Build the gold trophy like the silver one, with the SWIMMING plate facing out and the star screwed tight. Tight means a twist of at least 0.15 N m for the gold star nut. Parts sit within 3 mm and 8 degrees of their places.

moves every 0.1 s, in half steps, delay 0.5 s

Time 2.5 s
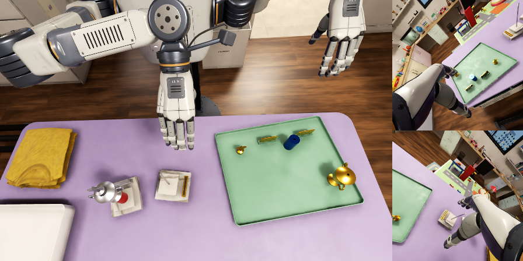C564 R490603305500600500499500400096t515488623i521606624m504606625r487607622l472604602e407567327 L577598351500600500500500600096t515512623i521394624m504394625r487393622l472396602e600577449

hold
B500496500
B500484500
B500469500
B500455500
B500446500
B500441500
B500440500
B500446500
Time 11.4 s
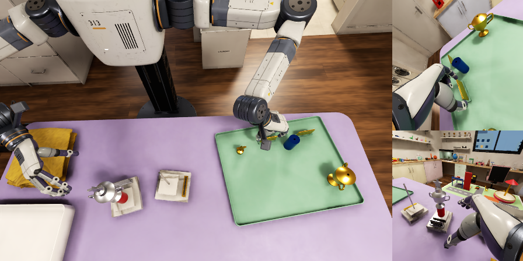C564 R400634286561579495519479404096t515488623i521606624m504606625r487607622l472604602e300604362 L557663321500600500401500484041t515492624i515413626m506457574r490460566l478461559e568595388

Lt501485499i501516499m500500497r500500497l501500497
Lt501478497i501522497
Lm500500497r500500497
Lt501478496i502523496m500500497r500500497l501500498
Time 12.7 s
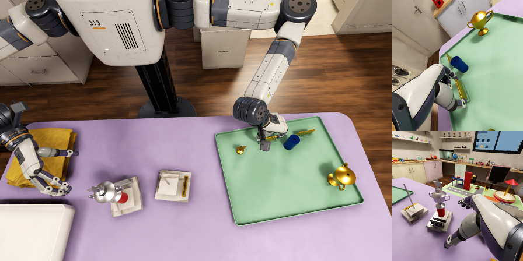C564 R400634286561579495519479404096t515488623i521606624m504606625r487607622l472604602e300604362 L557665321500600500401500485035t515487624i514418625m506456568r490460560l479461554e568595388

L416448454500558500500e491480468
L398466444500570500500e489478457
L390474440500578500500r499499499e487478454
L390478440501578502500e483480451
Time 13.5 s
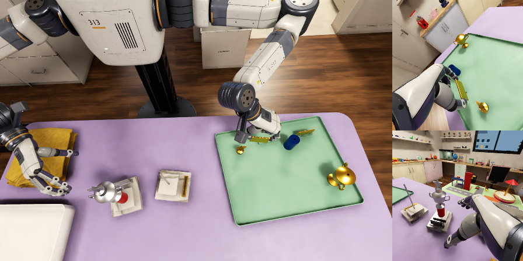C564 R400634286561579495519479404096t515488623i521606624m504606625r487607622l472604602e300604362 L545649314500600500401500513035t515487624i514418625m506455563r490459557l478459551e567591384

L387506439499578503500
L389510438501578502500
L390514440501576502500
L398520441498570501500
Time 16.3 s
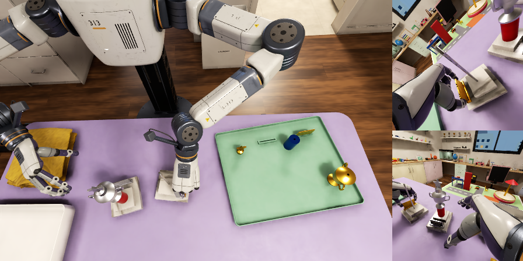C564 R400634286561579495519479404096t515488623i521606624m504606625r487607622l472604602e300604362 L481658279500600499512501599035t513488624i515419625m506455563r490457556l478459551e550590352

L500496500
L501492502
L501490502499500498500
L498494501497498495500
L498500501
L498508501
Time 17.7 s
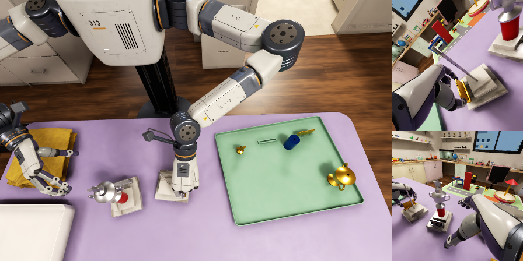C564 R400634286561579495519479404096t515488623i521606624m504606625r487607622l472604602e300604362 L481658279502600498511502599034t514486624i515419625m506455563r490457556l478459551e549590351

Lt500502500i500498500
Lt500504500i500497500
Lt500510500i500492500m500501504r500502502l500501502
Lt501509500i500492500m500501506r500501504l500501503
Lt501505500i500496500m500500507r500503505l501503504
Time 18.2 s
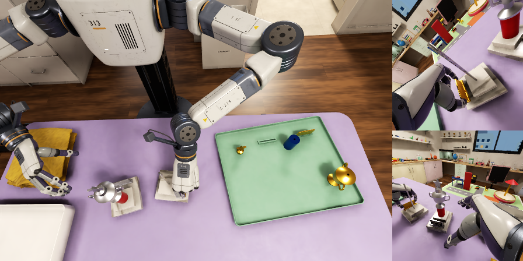C564 R400634286561579495519479404096t515488623i521606624m504606625r487607622l472604602e300604362 L481660279502600498511502599036t514488624i515418625m506455563r490457556l478459551e549591351

Lm500500506r500501506l501501505
Lm500500505
Lm500500504r500499503l500499503
Lr500500502l500500502
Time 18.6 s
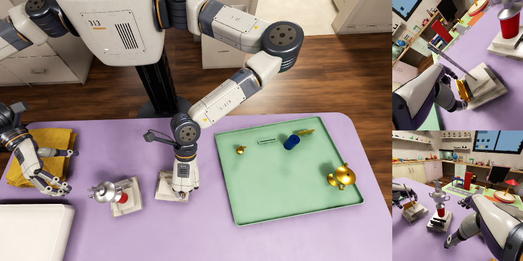C564 R400634286561579495519479404096t515488623i521606624m504606625r487607622l472604602e300604362 L481660279502600498511502599046t514494624i514411626m506456565r490458557l478459552e549591351

Lr500500502
hold
L500494500
L500476500
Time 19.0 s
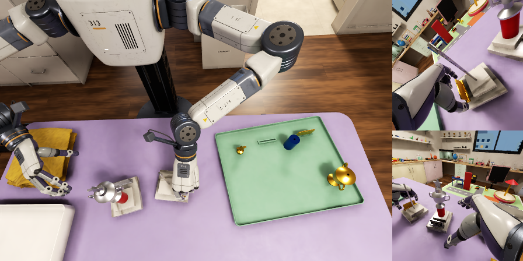C564 R400634286561579495519479404096t515488623i521606624m504606625r487607622l472604602e300604362 L481660279502600498511502599049t515497624i515409625m506456572r490460564l479461557e549591351

L503452498
L515428498499500503500
L530410495500498507500t500491500i500508500e520466532
L551396494500496512500t500496500i500503500e531464549
L565386490501494513500t500499500i501500500
L573384491502494515500t500496500i500504500
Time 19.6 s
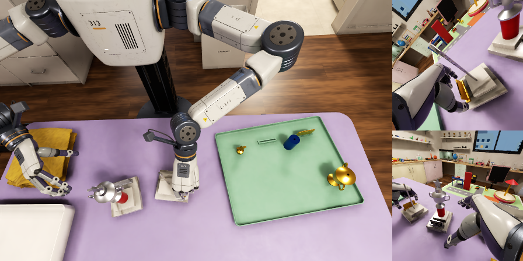C564 R400634286561579495519479404096t515488623i521606624m504606625r487607622l472604602e300604362 L481659279502600498511502599049t515497624i515409625m506456574r490460566l478461559e549590351

L578386493504492517500t500496500i500504500
L594398502503492519500
L610422515501490521500t500496500i500504500
L623458533501490523500t500494500i501507500
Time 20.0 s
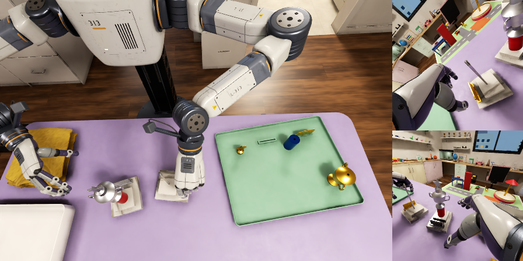C564 R400634286561579495519479404096t515488623i521606624m504606625r487607622l472604602e300604362 L486642278498600498510502599042t515492624i515414625m506456574r490460566l478461559e553584357

L630490543501490523500t500501500i500501500
L628518551501490523500t500496500i500505500
L625536555501490521500t500501500i500499500
L620548558500492519500
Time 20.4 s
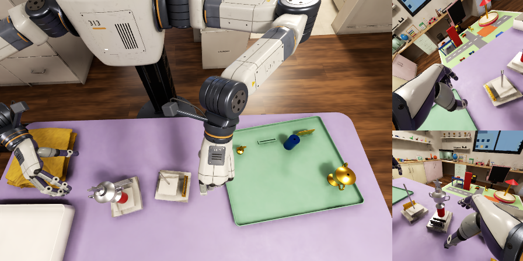C564 R400634286561579495519479404096t515488623i521606624m504606625r487607622l472604602e300604362 L501621277487599499505502600038t515489624i515417626m506456574r490460566l478461559e559582368

L617556560500492519500t500501500
L613564561499492517500
L610568560499492517500
Re502500499 L604572559499492517500e498526563
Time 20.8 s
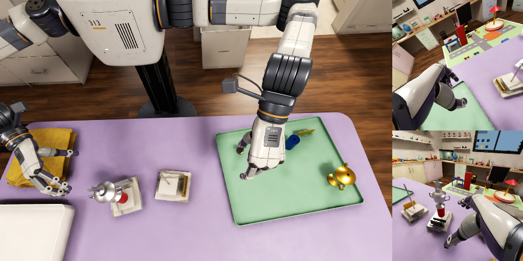C564 R400634286561579495519479404096t515488623i521606624m504606625r487607622l472604602e300604362 L525616285472596498498502600033t515487624i515421626m506456574r490460566l478461559e567589385

L603572560499492517500e496526553
L599572558498494515500
L595570556499494513500
L584564550500494512500
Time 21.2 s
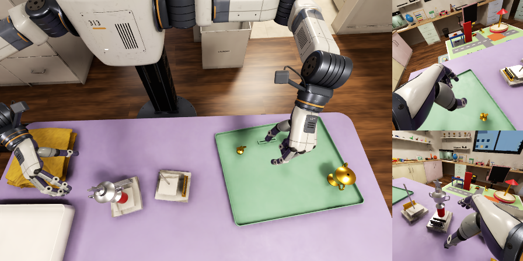C564 R400634286561579495519479404096t515488623i521606624m504606625r487607622l472604602e300604362 L547626296460592496492501600033t515486624i515421626m506456574r490460566l478461559e570595403

L569552541499494510500
L551540531498496508500
L537528521
L519514511
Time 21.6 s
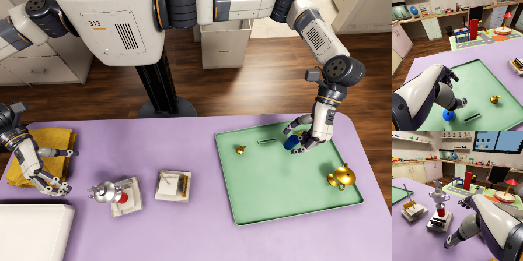C564 R400634286561579495519479404096t515488623i521606624m504606625r487607622l472604602e300604362 L567640307450586493487501599033t515486624i515421626m506456574r490460566l478461559e569600414

hold
L500500500
L500500500
hold
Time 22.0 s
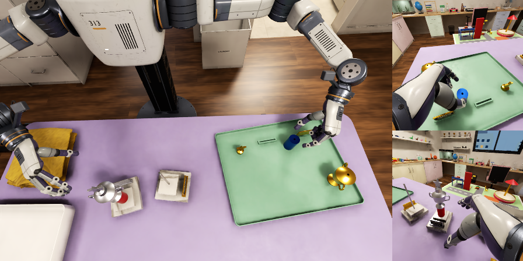C564 R400634286561579495519479404096t515488623i521606624m504606625r487607622l472604602e300604362 L580650316444583490484501599033t515486624i515421626m506456574r490460566l478461559e569601417

hold
L489510498501500502500
L478520495
L473528496
L476530496501498502500t500495500i500505500
L485530498
L492526498t500495500i500505500
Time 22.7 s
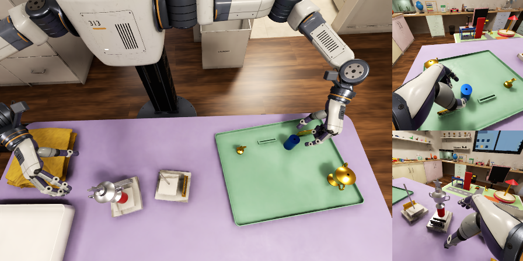C564 R400634286561579495519479404096t515488623i521606624m504606625r487607622l472604602e300604362 L583652317444582490483501599033t515486624i515421626m506456574r490460566l478461559e569601416

L497516499t500496500i500506500
Lt500496500i500506500
Lt500496500i500506500
Lt500496500i500506500
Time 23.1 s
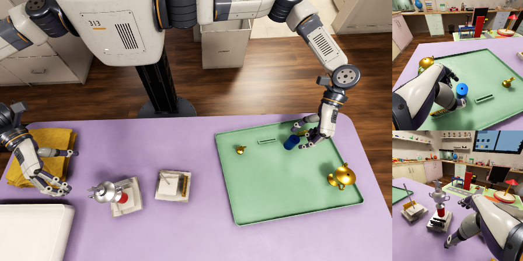C564 R400634286561579495519479404096t515488623i521606624m504606625r487607622l472604602e300604362 L579657316443582490483500599032t515485624i515421626m506456574r490460566l478461559e569601416

Lt500496500i500506500
Lt500498499i500503499
Lt501492498i501508497m500500499r500500499l501500499
Lt501487497i502513496m500500497r500500497l501500497
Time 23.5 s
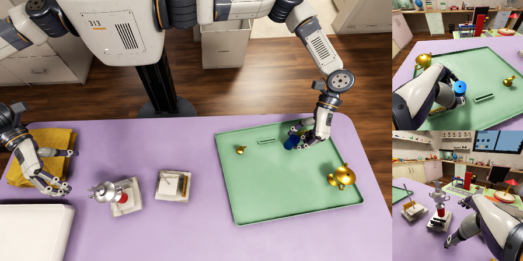C564 R400634286561579495519479404096t515488623i521606624m504606625r487607622l472604602e300604362 L578660316443582490482500598022t515480625i515429626m506456574r490460566l478461559e569601416

Lt501485496i502514496
Lt501485497m500500497r500500497
Lm500500497r500500497l501500498
Lm500500497l501499498
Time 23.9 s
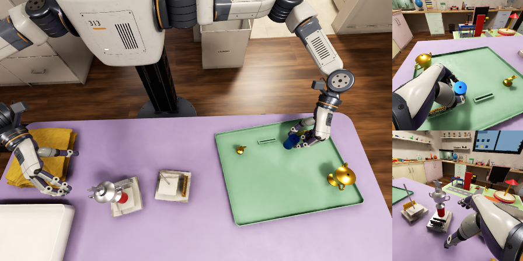C564 R400634286561579495519479404096t515488623i521606624m504606625r487607622l472604602e300604362 L578660316443582490482500598019t515478625i515432626m506456574r490460566l478461559e569601416

Lm500500497r500500497l500499498
L500488500m500500497r500499497l500500498
L500466500
L487440494500502500500m500500497r500499497l500499498
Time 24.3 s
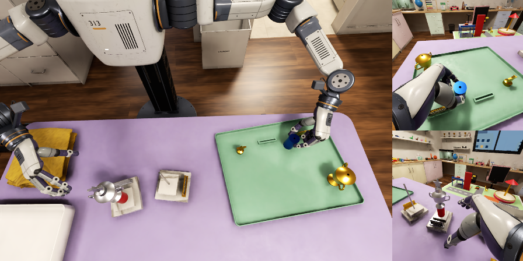C564 R400634286561579495519479404096t515488623i521606624m504606625r487607622l472604602e300604362 L578660316443582490482500598017t515477624i516433625m506456570r490460562l479461556e569601416

L466424488500506500500e498504511
L433420477500510500500e499504506
L402434465500514500500m500499498r500499499l500499499
L376446458500518500500
L366452453500520500500
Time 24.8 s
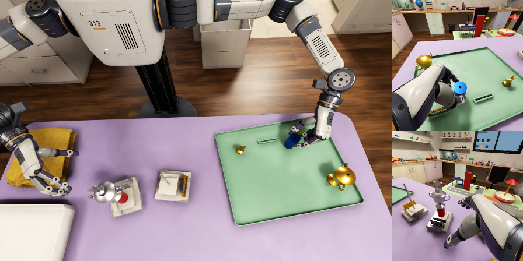C564 R400634286561579495519479404096t515488623i521606624m504606625r487607622l472604602e300604362 L578659316443581490482499598017t515477624i516433625m506456567r490459559l479460554e569601417

L366450453500518500500
L366452453500518500500
L367452455500518500500
L366452453500520500500
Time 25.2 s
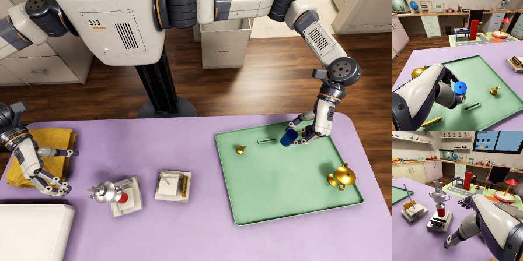C564 R400634286561579495519479404096t515488623i521606624m504606625r487607622l472604602e300604362 L567644312443582493488500599017t515477624i516433625m506456564r490459557l478459552e569601418

L366452453498520501500
L366452453498518501500
L367452455500518500500e483466406
L367452455500518500500e476460399
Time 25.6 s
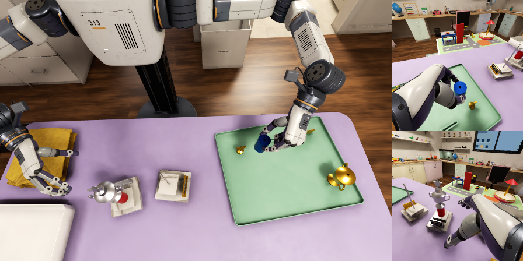C564 R400634286561579495519479404096t515488623i521606624m504606625r487607622l472604602e300604362 L541635304443582501500499600017t515477624i516433625m506455563r490458556l478458551e570598410

L368450454500518500500e468456397
L369454455498518501500e460456400
L377458460498518501500
L391464463498516501500
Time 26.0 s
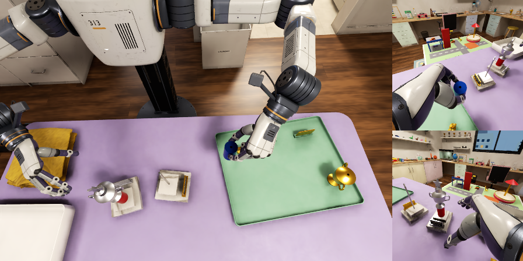C564 R400634286561579495519479404096t515488623i521606624m504606625r487607622l472604602e300604362 L518627296443582507512500599017t515477624i516433625m506455563r490458556l478458551e569593394

L412476471500512500500
L438494478500508500500
L463502486
L484504494
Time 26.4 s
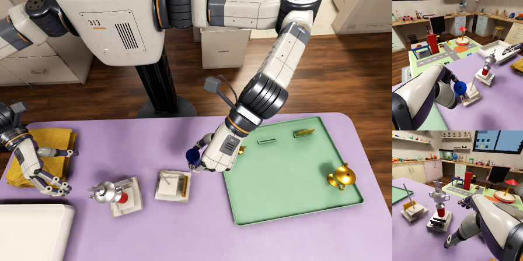C564 R400634286561579495519479404096t515488623i521606624m504606625r487607622l472604602e300604362 L492617288445582514524499597017t515477624i516433625m506455563r490458556l478458551e563585375

hold
hold
hold
hold
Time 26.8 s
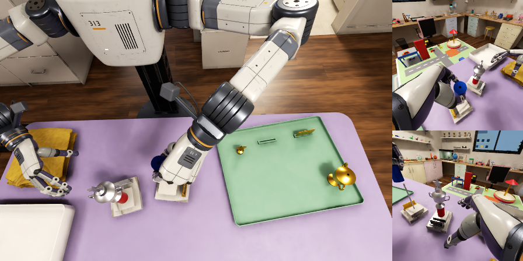C564 R400634286561579495519479404096t515488623i521606624m504606625r487607622l472604602e300604362 L471611281447582520534499594017t515477624i516433625m506455563r490458556l478458551e555580360

L500502500
L497504499503500501500
L497508499506500501500
L499510498
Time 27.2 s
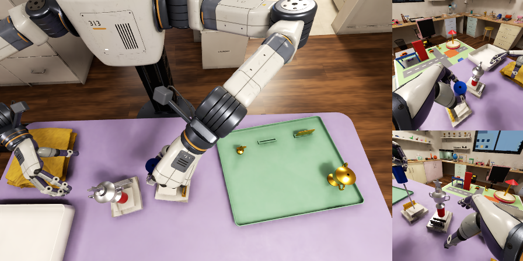C564 R400634286561579495519479404096t515488623i521606624m504606625r487607622l472604602e300604362 L469612280446582520535500594017t515477624i516433625m506455563r490458556l478458551e554580359

L502512499
L502512499
L500512500
L500512500
L500508500
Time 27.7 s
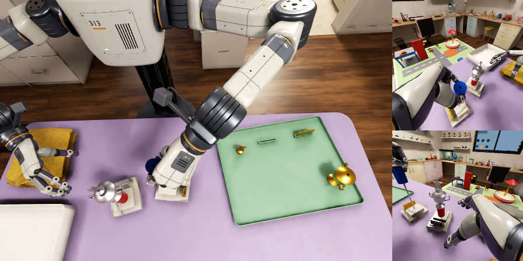C564 R400634286561579495519479404096t515488623i521606624m504606625r487607622l472604602e300604362 L469613280446582521535499594017t515477624i516433625m506455563r490458556l478458551e553580358

L500504500
hold
hold
L500518500e500498500
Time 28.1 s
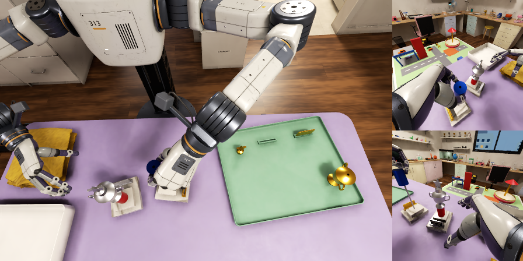C564 R400634286561579495519479404096t515488623i521606624m504606625r487607622l472604602e300604362 L469615280446581522535498594017t515477624i516433625m506455563r490458556l478458551e553581358

L500536500
L500556500
L500568500
L500576500
